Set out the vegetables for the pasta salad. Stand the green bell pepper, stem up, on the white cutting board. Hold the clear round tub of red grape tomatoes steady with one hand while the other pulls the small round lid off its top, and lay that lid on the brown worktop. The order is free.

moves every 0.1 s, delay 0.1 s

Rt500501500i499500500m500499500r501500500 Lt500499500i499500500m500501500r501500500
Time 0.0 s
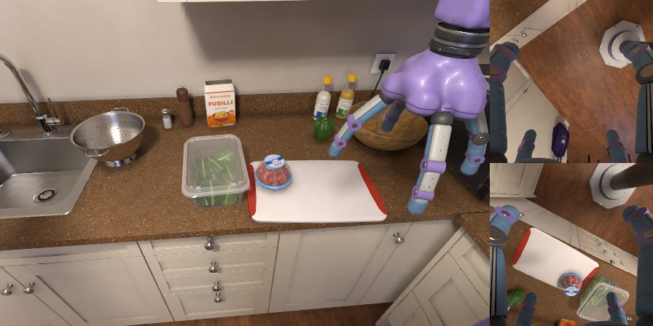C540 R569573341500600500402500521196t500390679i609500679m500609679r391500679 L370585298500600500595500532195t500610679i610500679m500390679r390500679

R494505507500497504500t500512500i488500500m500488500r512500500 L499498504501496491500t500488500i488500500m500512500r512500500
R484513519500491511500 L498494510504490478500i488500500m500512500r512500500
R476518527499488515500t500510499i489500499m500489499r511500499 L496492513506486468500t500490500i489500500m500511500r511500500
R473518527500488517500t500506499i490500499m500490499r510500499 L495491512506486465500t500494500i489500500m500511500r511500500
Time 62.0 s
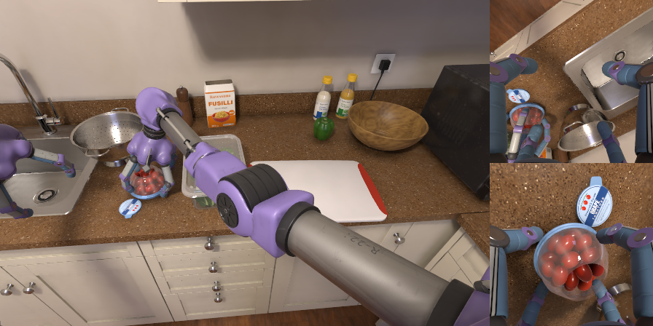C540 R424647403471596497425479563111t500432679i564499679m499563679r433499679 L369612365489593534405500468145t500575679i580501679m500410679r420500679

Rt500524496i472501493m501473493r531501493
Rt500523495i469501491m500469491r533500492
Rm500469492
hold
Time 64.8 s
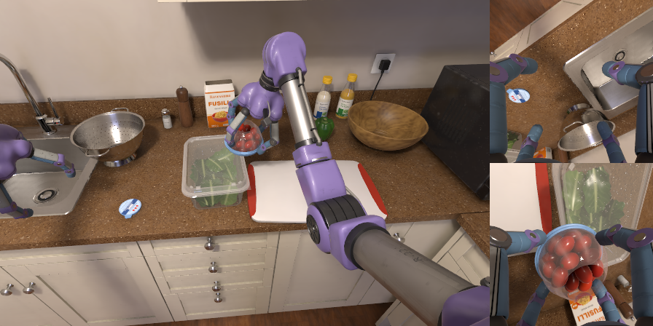C540 R507615418468594511433469568107t500436678i562500678m500562678r436501678 L369612365489593534405500468145t500575679i580501679m500410679r420500679

R548517501499502499500
R536530494497501499500
R523538488495501499500
R512539486494500499500
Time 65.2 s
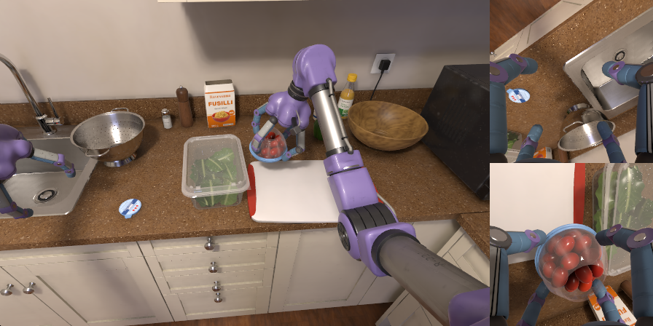C540 R523626416469595508434473570107t500436678i562500678m500562678r435501678 L369612365489593534405500468145t500575679i580501679m500410679r420500679

R507535486495500498500 L499500500
R504530488496500498500
R503524491496500499500
R502513495
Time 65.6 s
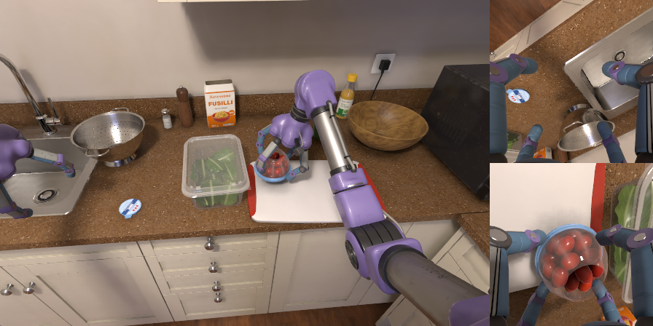C540 R525641411471596501434479572107t500436678i562500678m500562678r435501678 L369612365489593534405500468145t500575679i580501679m500410679r420500679

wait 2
Ri470502492r531503492
hold
R500502500
R500506500
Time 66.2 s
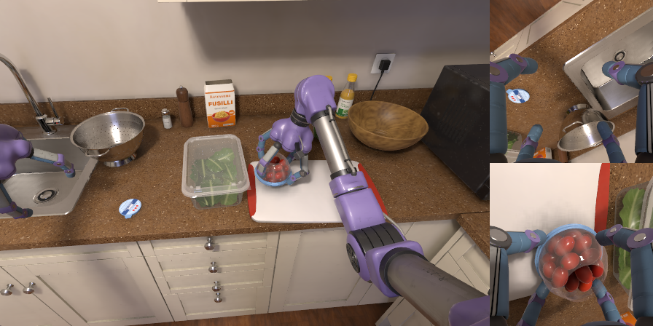C540 R525641410471596501434479572107t500436678i562500678m500562678r435501678 L369612365489593534405500468145t500575679i580501679m500410679r420500679

R500510500
R500509500
R500506500
hold
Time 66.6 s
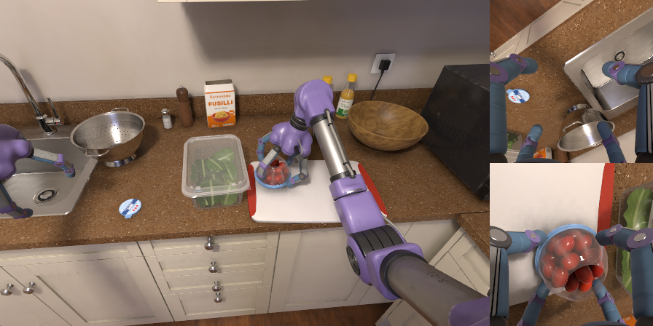C540 R525645410471596501434479572107t500436678i562500678m500562678r435501678 L369612365489593534405500468145t500575679i580501679m500410679r420500679

hold
R500501500t500515497i477502495m499476495r524502495
Rt500505499i492501499m500492499r508501499
Rt500499500i501500500m500501500r499500500
Rt500497500i503500500m500503500r497500500
